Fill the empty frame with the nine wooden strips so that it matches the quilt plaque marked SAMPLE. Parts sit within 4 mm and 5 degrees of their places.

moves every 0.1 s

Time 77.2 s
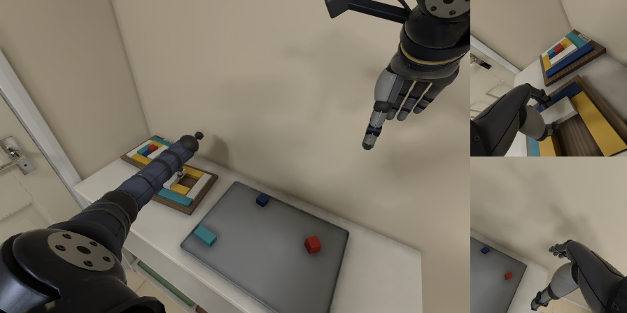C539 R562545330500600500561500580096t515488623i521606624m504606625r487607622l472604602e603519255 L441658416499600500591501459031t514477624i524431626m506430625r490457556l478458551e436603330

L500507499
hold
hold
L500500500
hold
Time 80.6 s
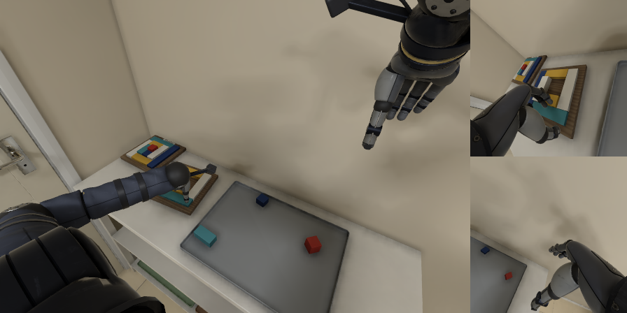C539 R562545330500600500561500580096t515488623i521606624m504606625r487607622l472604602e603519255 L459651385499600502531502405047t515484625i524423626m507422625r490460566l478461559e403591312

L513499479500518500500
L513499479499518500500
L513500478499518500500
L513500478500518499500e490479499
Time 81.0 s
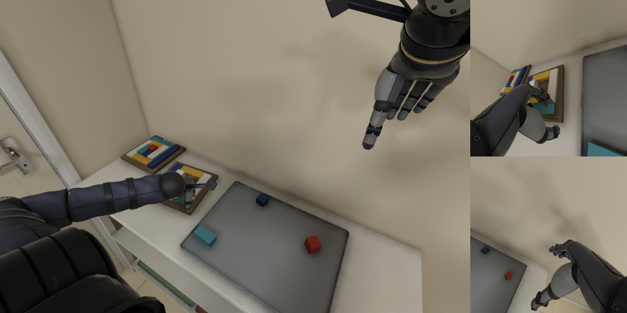C539 R562545330500600500561500580096t515488623i521606624m504606625r487607622l472604602e603519255 L465650375499600502504502400047t515484625i524423626m507422625r490460566l478461559e397584310

L512500478500519499500
L513500479500519500500
L513501479500518500500
L513500479500518500500
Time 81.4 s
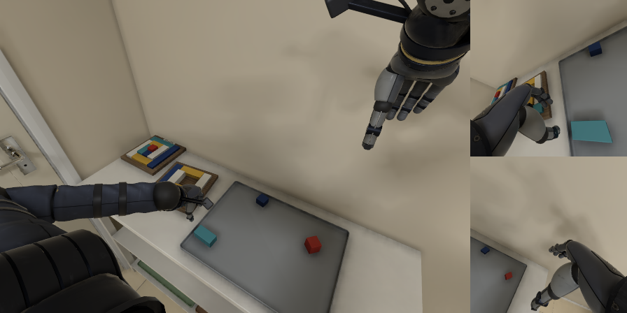C539 R562545330500600500561500580096t515488623i521606624m504606625r487607622l472604602e603519255 L471651366500600502475502403047t515484625i524423626m507422625r490460566l478461559e394576310

L513501479499518500500
L513502479499518500500
L512505479500518500500
L511507480500517499500
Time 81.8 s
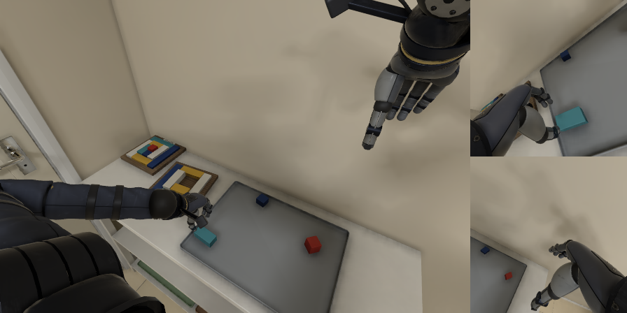C539 R562545330500600500561500580096t515488623i521606624m504606625r487607622l472604602e603519255 L476652357500600502450502414047t515484625i524423626m507422625r490460566l478461559e394571312

L508511486500511499500
L505513492500504500500
L503508497500501500500
L501503499
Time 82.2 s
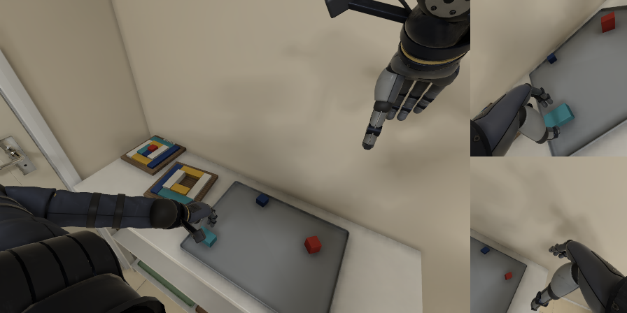C539 R562545330500600500561500580096t515488623i521606624m504606625r487607622l472604602e603519255 L479656352501600502441502419047t515484625i524423626m507422625r490460566l478461559e394574311

hold
hold
L500506500
L500512501500501500500
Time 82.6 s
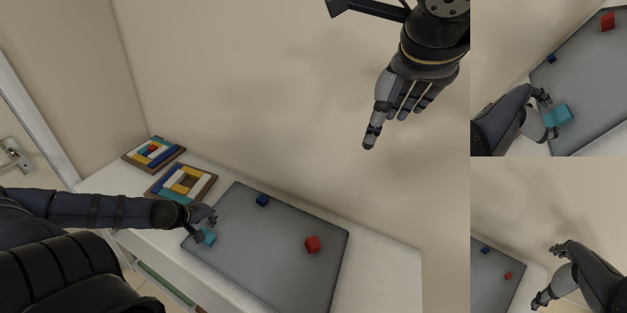C539 R562545330500600500561500580096t515488623i521606624m504606625r487607622l472604602e603519255 L479658352501600502441502419047t515484625i524423626m507422625r490460566l478461559e394576310

L500512501
L500510500t500495500i500505500m500504500
L500507499t500488500i500513500m500512500
Lt500488500m500512500
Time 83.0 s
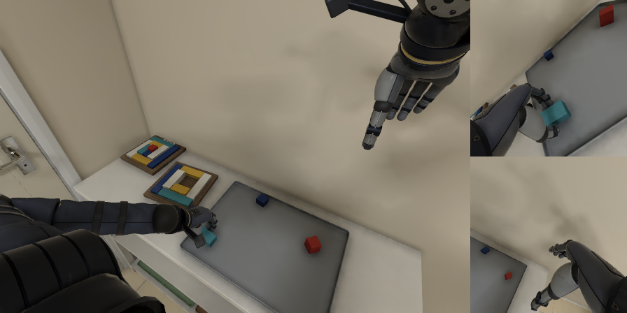C539 R562545330500600500561500580096t515488623i521606624m504606625r487607622l472604602e603519255 L479662352501600502440502420037t515479625i524428626m507427625r490460566l478461559e395580308

L500501500t500495500m500505500
Lt501496499i499503499m500500499
Lt501491497i499504498m499502498r500500498l501499499
Lt502487497i499506498m499504498r500500497l501499497
L500500500r500500497
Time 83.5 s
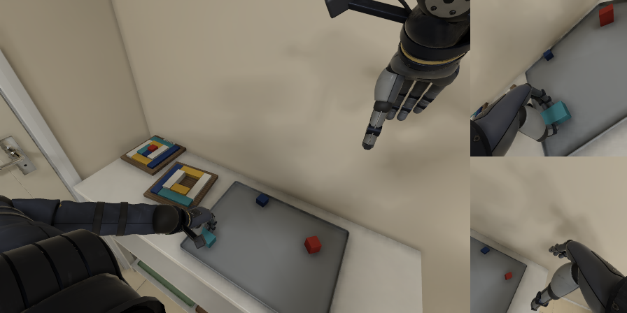C539 R562545330500600500561500580096t515488623i521606624m504606625r487607622l472604602e603519255 L479662352501600502440502420031t515477624i524431626m506431625r490460564l479460558e395580308

Lr500500497l501500498
Lt501488498r500500497l500500498
Ll500500498
L500498500r500500497l500500498
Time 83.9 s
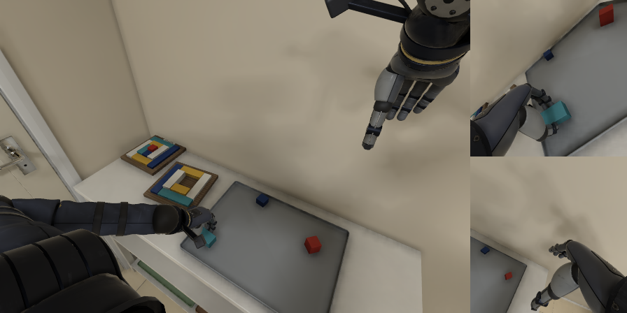C539 R562545330500600500561500580096t515488623i521606624m504606625r487607622l472604602e603519255 L479662352501600502440502420031t515477624i524431626m506431625r490460561l479460555e395580308

L500489500
L500480501500499500500r500499497l500499498e499477511
L499475506500495500500
L497474511500490500500
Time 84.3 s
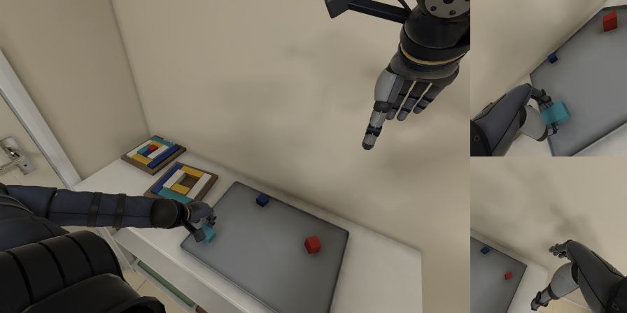C539 R562545330500600500561500580096t515488623i521606624m504606625r487607622l472604602e603519255 L479655354501600502443502418031t515477624i524431626m506431625r490459558l478459553e394573312

L495480515499486500500r500499499l500499498
L494487518500483500500
L493491520500482500500
L493494520500482500500r499499499
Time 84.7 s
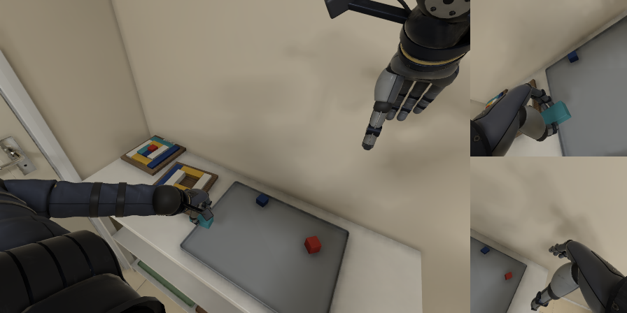C539 R562545330500600500561500580096t515488623i521606624m504606625r487607622l472604602e603519255 L476648361501600501464502407031t515477624i524431626m506431625r490458557l478458551e395573312

L493496520500482500500
L493498520500482501500
L493499521500482501500
L493500521500482500500
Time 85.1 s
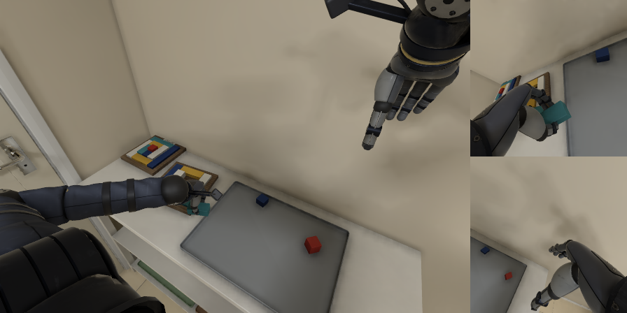C539 R562545330500600500561500580096t515488623i521606624m504606625r487607622l472604602e603519255 L473647371500600501491501400031t515477624i524431626m506431625r490457556l478458551e398583312

L493500521501482500500
L493500521501482500500
L493500521500482500500
L493500520500482501500
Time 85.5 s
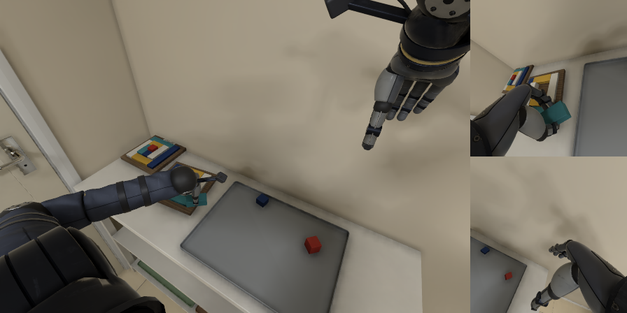C539 R562545330500600500561500580096t515488623i521606624m504606625r487607622l472604602e603519255 L470648380500600501519501402031t515477624i524431626m506431625r490457556l478458551e405593313

L494499520500482501500
L494499521500482500500
L493500521501481500500
L493500521501481501500e521510511
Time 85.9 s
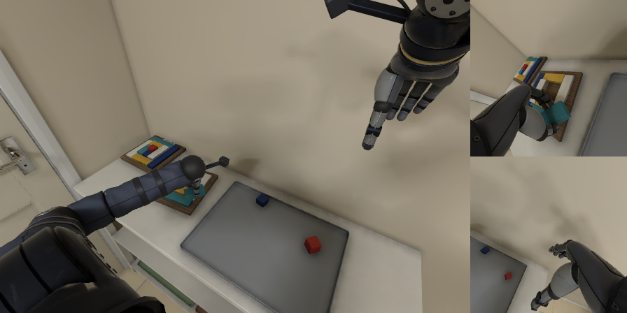C539 R562545330500600500561500580096t515488623i521606624m504606625r487607622l472604602e603519255 L467648389499600501546502411031t515477624i524431626m506431625r490457556l478458551e414600317

L493500521500482500500
L493499521500482500500
L493500520500482500500
L493500521501482501500
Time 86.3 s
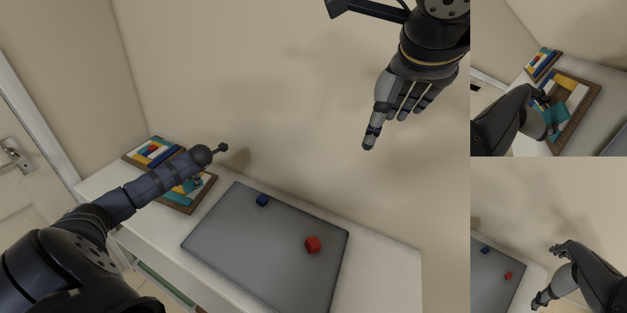C539 R562545330500600500561500580096t515488623i521606624m504606625r487607622l472604602e603519255 L463648398499600501569501428031t515477624i524431626m506431625r490457556l478458551e424604322

L493501521501482501500
L493501521500482500500
L493503521500482500500
L494506520501483500500
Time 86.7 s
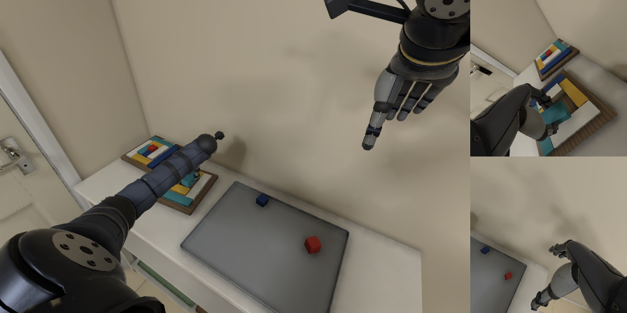C539 R562545330500600500561500580096t515488623i521606624m504606625r487607622l472604602e603519255 L460649408499600500586501450031t515477624i524431626m506431625r490457556l478458551e436605328

L496509514501490500500
L497511507500496501500
L498507503t500489497i499507498m501504499
L500502501
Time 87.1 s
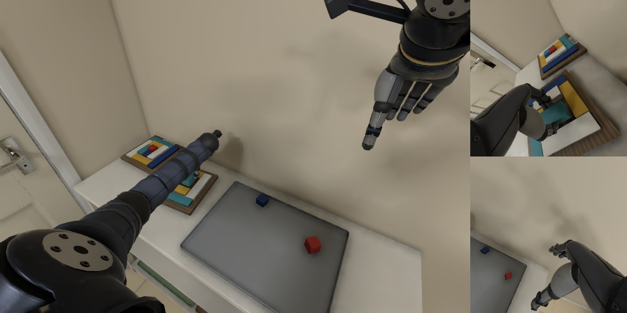C539 R562545330500600500561500580096t515488623i521606624m504606625r487607622l472604602e603519255 L459653412498600500591502458031t514477624i524431626m506430625r490457556l478458551e443604331

hold
L500500499
hold
hold
